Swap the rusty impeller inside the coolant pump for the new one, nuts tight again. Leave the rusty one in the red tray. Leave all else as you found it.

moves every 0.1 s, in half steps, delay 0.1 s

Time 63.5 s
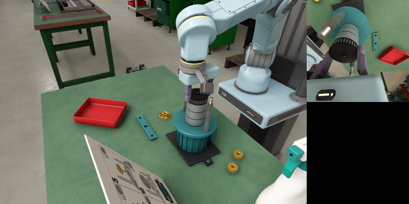C535 R526585375500600500410500457059e592526422

R500500500500500500490
R500500500500500500490
hold
hold
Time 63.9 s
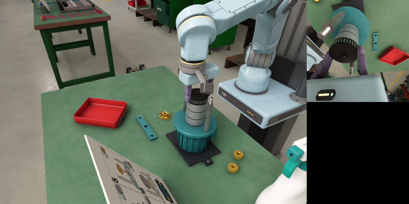C535 R526585375500600500410500457058e592526422

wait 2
R500478500
R499454504500502500500
R500428517500504500500
R500418534500508500500
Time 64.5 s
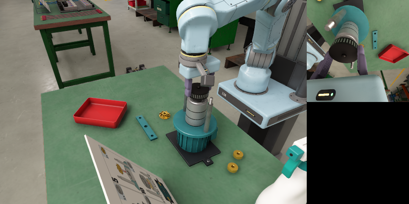C535 R526578376500600500409500458058e592525423

R500430560500516500500e517468534
R500458584500522500500
R499490596500526500500
R499514603501530498500
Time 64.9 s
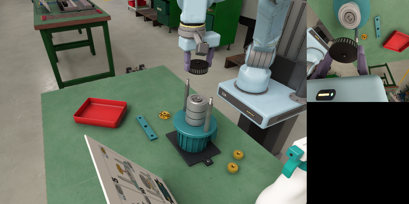C535 R526566390499600500405499469058e595518430

R502542595501532498500
R500562584500534500500
R501578569500534500500
R501590554501534498500
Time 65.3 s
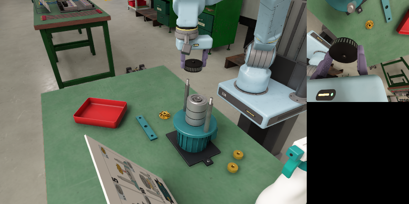C535 R526577410500600499400500494058e600511439

R501598537503532499500
R500602528502530501500
R500604522500526500500
R501604520500524500500
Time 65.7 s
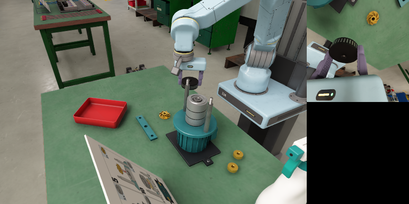C535 R526599418500600500401500517058e599514435

R501604515500522500500
R501604513500518500500
R501594509500512500500
R500582504
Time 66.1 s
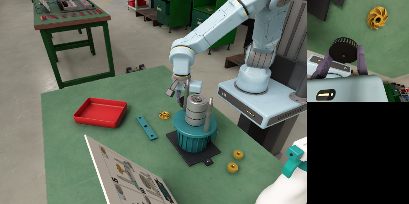C535 R526622421500600500405500532058e592521427

R501556503498502499500
R500532500
R500512500
hold
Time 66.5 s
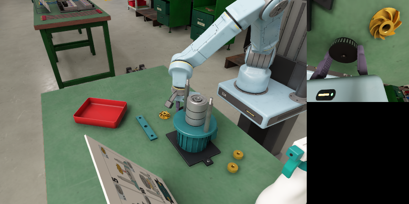C535 R526632421500600500406500534058e587527423

hold
R502504501500500500510
R502504501500500500508
hold
hold
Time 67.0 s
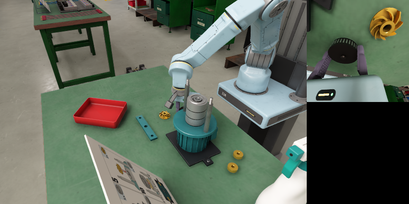C535 R526633421500600500406500534067e586528423

hold
hold
R498482499
R494462500
R492432493500494500500
